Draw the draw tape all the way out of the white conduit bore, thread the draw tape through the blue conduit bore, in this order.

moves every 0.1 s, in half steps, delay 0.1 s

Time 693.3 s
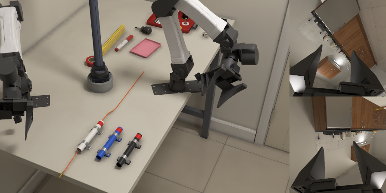C540 R398730476517529406595522524075 L556732520469536412577564500075

hold
L493500493502502498500
L479502486503506493492
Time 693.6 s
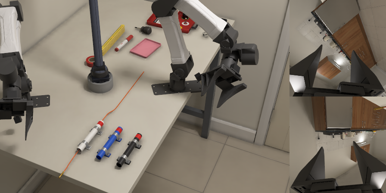C540 R398730476517529406595522524075 L556732520469536412577564499075

L456504472508510486500
L431506458512516479494
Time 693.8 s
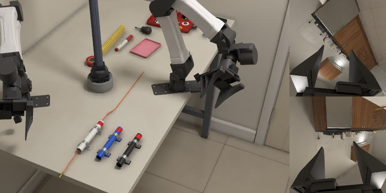C540 R398730476517529406595522524075 L553732518468538413578562498067

L409504452515520473500
L398504454517522470494
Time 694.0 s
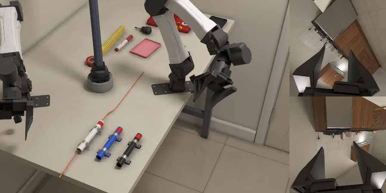C540 R398730476517529406595522524075 L545733514466545417583556496061

L391502462515520471500
L382504470517522472494
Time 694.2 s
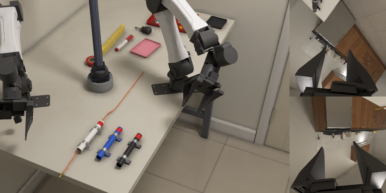C540 R398730476517529406595522524075 L535733509465553423588547492055

L381500482515522473500
L380500492515522471495
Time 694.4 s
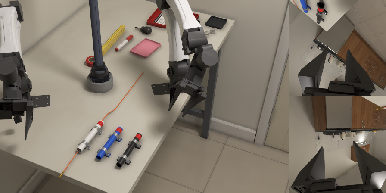C540 R398730476517529406595522524075 L523734507464561429591539488049

L379504507515520471500
L379510517515520473494
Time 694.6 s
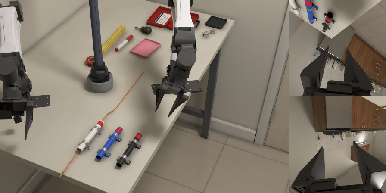C540 R398730476517529406595522524075 L512734506466568435594530482044

L381516529515520473500
L383522537517520472495
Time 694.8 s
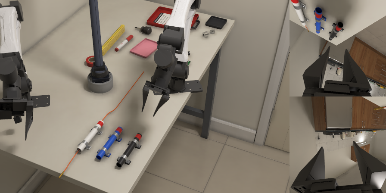C540 R398730476517529406595522524075 L500735508468574441595523477038

L391528545516520475500
L394532555516520475496
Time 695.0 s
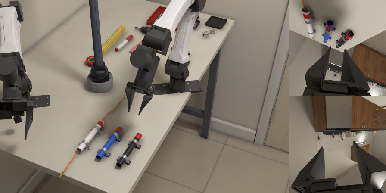C540 R398730476517529406595522524075 L489737512471580447595515472033

L400536564516518475500
L405536569514518477500
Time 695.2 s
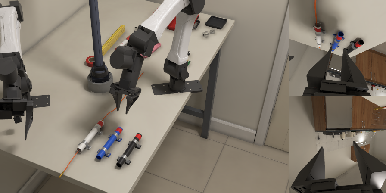C540 R398730476517529406595522524075 L479740517475585453594509466029

L424534561512516479500
L446526547509512484500
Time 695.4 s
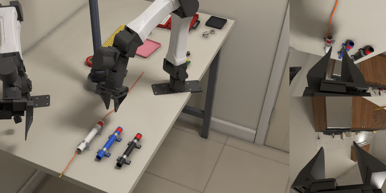C540 R398730476517529406595522524075 L469744524478588458592504461029

L469516528
L486506513502502498497
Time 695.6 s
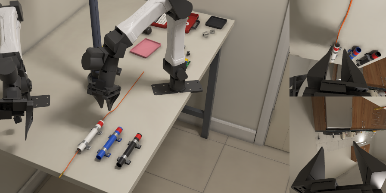C540 R398730476517529406595522524075 L465746528481590461591501457029

L497502505500500498497
hold
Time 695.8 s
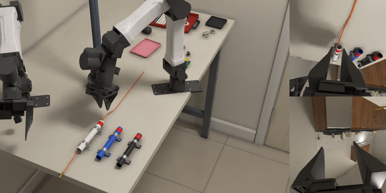C540 R398730476517529406595522524075 L464746529481590462590500457026

hold
hold
L497510494
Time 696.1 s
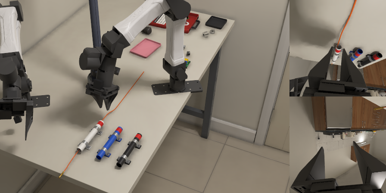C540 R398730476517529406595522524075 L464746529482590461590500457026

L494522489500500498497
L493534483
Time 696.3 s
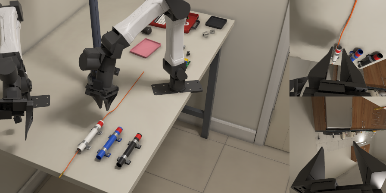C540 R398730476517529406594522524075 L464747528482590461590500457023

L496542478497500496496
L501544482
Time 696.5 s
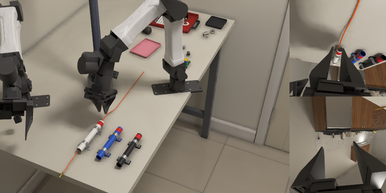C540 R398730476517529406595522524075 L463751526482590461590499457019

L500538490
L501528494
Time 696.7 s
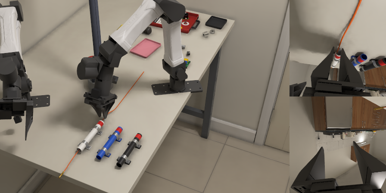C540 R398730476517529406595522524075 L463755525483590460590498457019

L499518496
L500512498
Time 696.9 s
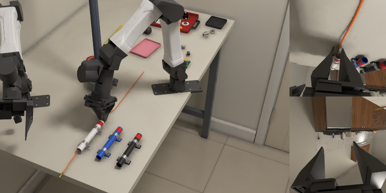C540 R398730476517529406595522524075 L463757524483590460590498457019

hold
hold
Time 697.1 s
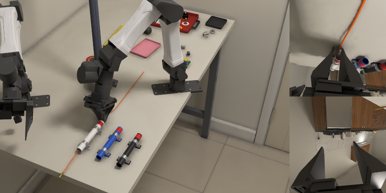C540 R398730476517529406595522524075 L462757524483590460590498457019

L504504497502500498481
hold
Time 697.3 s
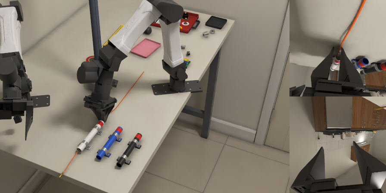C540 R398730476517529406595522524075 L462757524483590460590498457019

L502504500
hold
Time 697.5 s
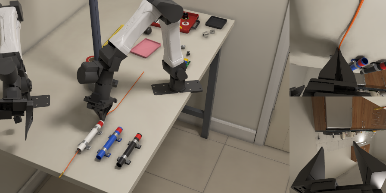C540 R398730476517529406595522524075 L463757524484590460590498457001

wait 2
L509498515
L519492533
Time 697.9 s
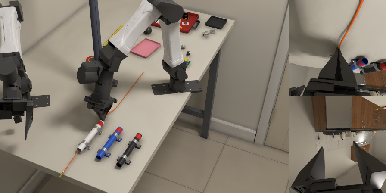C540 R398730476517529406595522524075 L463757524484590460590498457001

L536490562500500500500
L544494583
